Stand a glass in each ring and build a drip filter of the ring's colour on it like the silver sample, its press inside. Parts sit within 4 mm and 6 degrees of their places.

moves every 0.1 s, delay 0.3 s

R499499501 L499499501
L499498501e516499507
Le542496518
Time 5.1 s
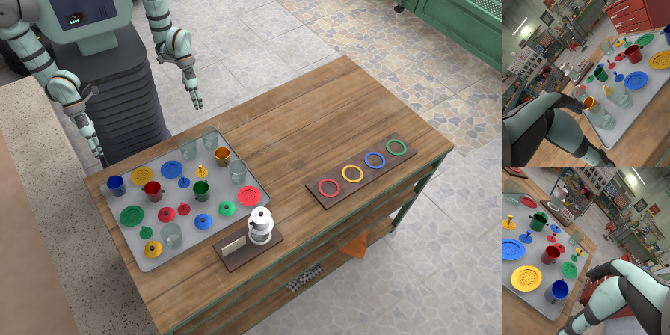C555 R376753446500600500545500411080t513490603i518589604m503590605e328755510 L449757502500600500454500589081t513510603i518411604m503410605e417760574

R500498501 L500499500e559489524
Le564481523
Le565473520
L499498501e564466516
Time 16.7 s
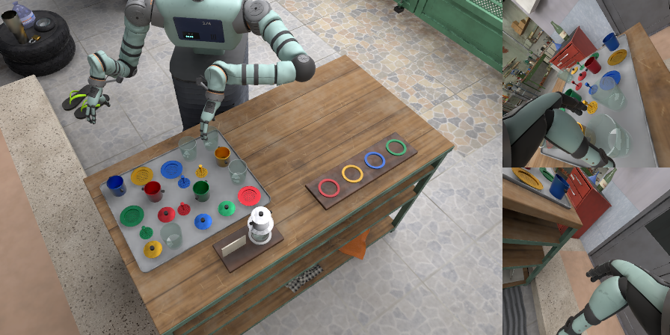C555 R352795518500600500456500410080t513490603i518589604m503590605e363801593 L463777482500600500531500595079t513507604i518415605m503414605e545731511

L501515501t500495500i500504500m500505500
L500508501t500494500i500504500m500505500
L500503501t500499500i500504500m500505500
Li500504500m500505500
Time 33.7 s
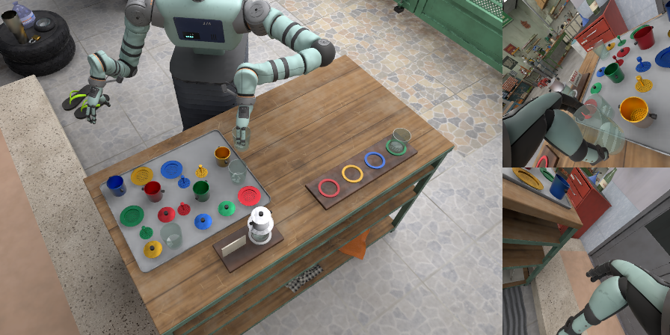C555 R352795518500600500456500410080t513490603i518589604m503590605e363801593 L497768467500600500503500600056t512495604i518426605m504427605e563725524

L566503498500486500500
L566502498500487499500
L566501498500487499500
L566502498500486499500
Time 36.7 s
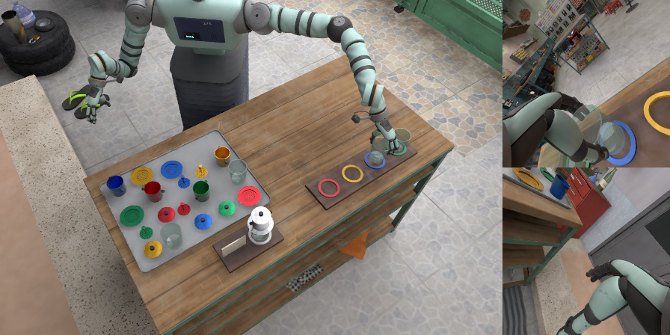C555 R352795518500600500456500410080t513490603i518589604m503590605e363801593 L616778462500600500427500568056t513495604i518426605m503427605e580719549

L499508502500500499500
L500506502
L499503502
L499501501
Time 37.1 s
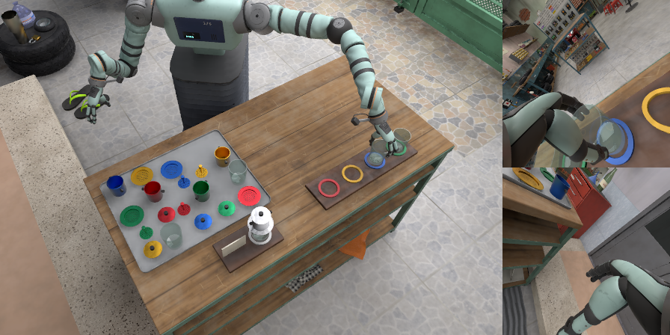C555 R352795518500600500456500410080t513490603i518589604m503590605e363801593 L616782462500600500427500568056t513495604i518426605m503427605e580721549

hold
hold
hold
Lt500489500i500508500m500504500
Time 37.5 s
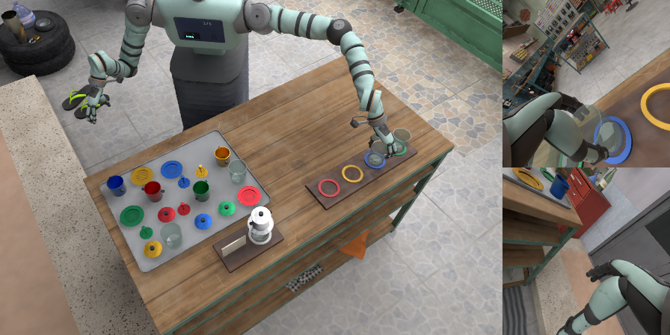C555 R352795518500600500456500410080t513490603i518589604m503590605e363801593 L617784462501600500427500568056t513495604i518426605m503427605e580722549

Lt500499500i500500501m500501500
L499498501500500501500t500501500i500499500m500499500
Lt500501500i500499500m500498500
Lt500502500i500498500m500498500
L499497502t500502500i500497500m500497500
L499494502t500508500i500493500m500492500
L499489501t500512499i500492500m500487500
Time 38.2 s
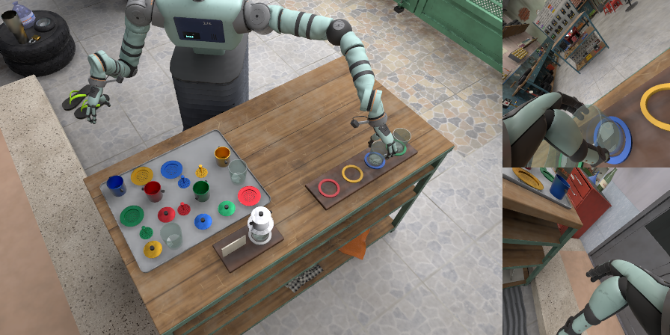C555 R352795518500600500456500410080t513490603i518589604m503590605e363801593 L617784462500600500427500568060t513497604i518424605m503425605e580722548

L495480500500501500500t500511499i500490499
L489473500500502500500
L474475497500505500500
L457482495500508500500
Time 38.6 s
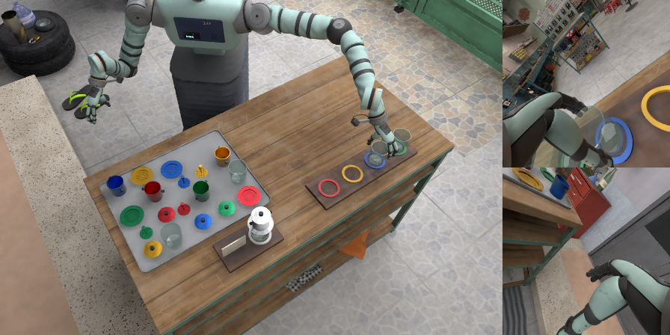C555 R352795518500600500456500410080t513490603i518589604m503590605e363801593 L616781462500600500427500568080t513507604i518415605m503414605e580721549

L444490493500511500500m501499500
L436496491500513500500
L433499491500513500500
L431499491500513501500
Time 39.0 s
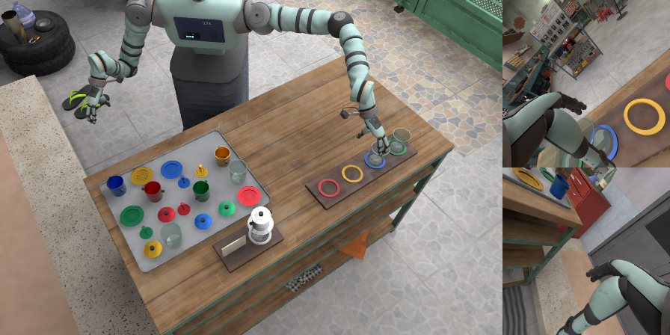C555 R352795518500600500456500410080t513490603i518589604m503590605e363801593 L602773460500600500434500575081t513511603i518412605m503411605e580716551

L431499491500514501500
L432500491500514501500e492509479
L432499490500514501500e489508476
L432499491500513501500
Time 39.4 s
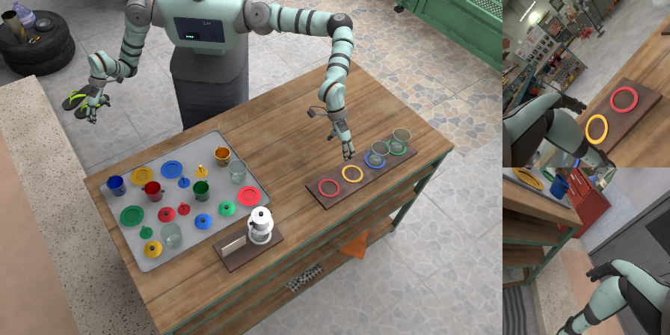C555 R352795518500600500456500410080t513490603i518589604m503590605e363801593 L573773456501600500450500586081t513511603i518412605m504410605e579717549

L432500491500513501500
L433499491500513500500
L433499491500514500500
L433499491500514501500
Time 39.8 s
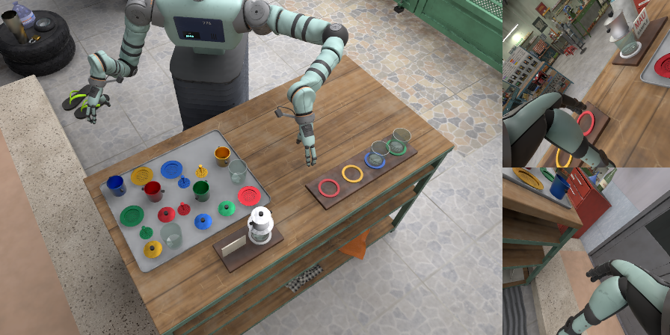C555 R352795518500600500456500410080t513490603i518589604m503590605e363800593 L543773452500600500468500595081t513511603i518412605m504410605e575720540

L434499492500513501500
L435500492499513500500
L444502493499511500500e468508474
L456504495500509501500
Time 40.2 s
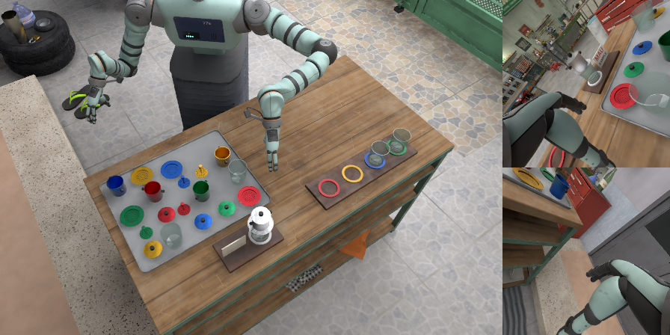C555 R352795518500600500456500410080t513490603i518589604m503590605e363801593 L514774447500600501489499599081t513511603i518412605m504410605e565726526

L474504497500505501500
L489503499499502501500
hold
hold
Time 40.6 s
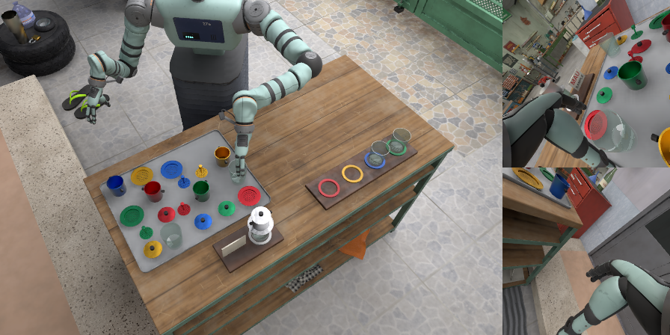C555 R352795518500600500456500410080t513490603i518589604m503590605e363801593 L491776444500600501504499600081t513511603i518412605m504410605e552730515

L500499501500500500500
L500499501
Lt500497501i500503501m500503500
L501500501t500495501i500505501m500505500
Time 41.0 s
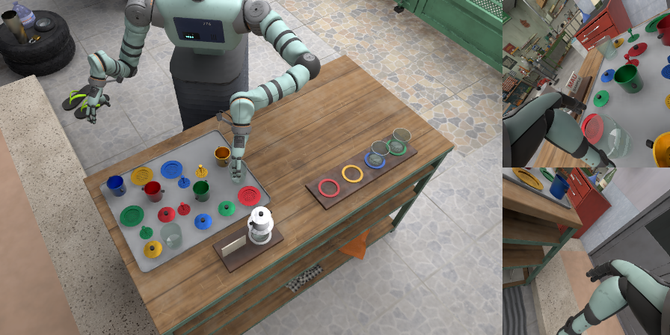C555 R352795518500600500456500410080t513490603i518589604m503590605e363801593 L490777443500600500505500600081t513511603i518412605m504410605e550731514

L501503501i500505500m500505500
L500508501t500495501i500502500m500505500
L500513501t500494500i500499499m500505500
L501515501i500497498m500505500
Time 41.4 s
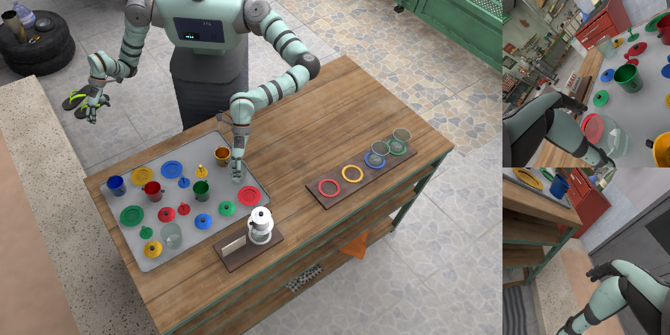C555 R352795518500600500456500410080t513490603i518589604m503590605e363801593 L490777443500600500505500600079t513507604i518417606m504414605e550732514

L501515501t500496500i500497498m500505500
L500512501t500495500i500497498m500505500
L500507501t500499500i500492498m500505500
Lm500505500
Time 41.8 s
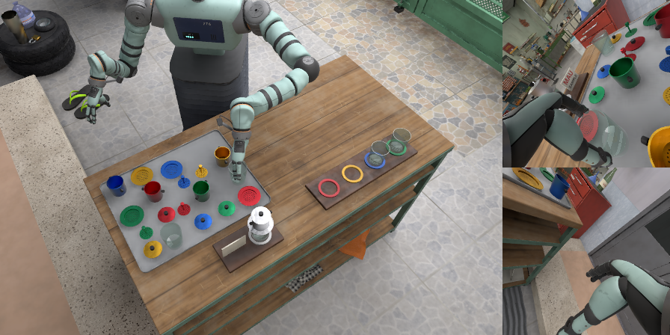C555 R352795518500600500456500410080t513490603i518589604m503590605e363801593 L490783443500600500505500600068t513501604i518421607m504420605e550734514

Lm500505500
L500499501m500505500
Lm500505500
Lt500494501i500503501m500501500
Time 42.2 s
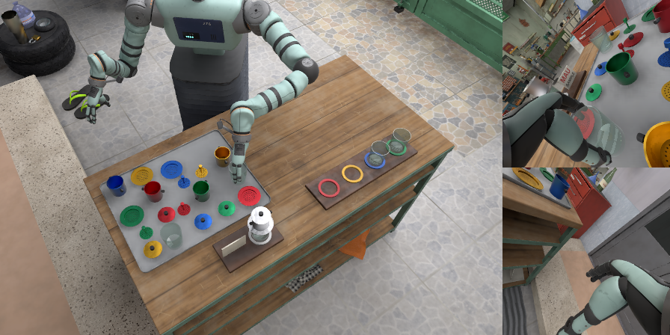C555 R352795518500600500456500410080t513490603i518589604m503590605e363801593 L490787443500600500505500600068t513500604i518414605m504426605e549737514

Lt500485500i500508502m500503499
Lt501477499i500513503m500506499
Li500511502m500508499
Lt500481498i500510501m500513498
hold
